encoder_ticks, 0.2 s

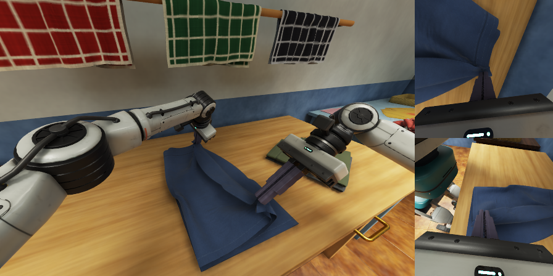R joints 59 69 -43 114 124 -85 -53, 364 -181 896, -12 69 -71, 99 16 -1, 4. L joints 100 -12 -101 37 78 -69 -3, 708 -45 866, 57 4 -82, 68 54 50, 2. Torso joints 202. Base. Head -8 30. Camera 160 -12 1196, 86 -12 -50, -14 -99 0
2721,2828,1561,3342,3464,1077,1441,4,3184,1908,896,2465,2930,1262,2016,2,202,0,0,2048,1958,2390

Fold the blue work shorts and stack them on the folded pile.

2721,2828,1561,3341,3464,1077,1441,40,3183,1908,896,2465,2930,1262,2017,36,202,0,0,2048,1958,2389
